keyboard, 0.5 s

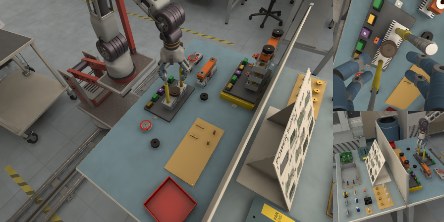R -15 573 590, 0 100 1, 100 0 -7, 60, tips 18 -38 147, 18 38 147, -18 38 146, -18 -38 146. Camera 766, -7 82 57, 100 8 0

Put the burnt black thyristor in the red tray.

> f88
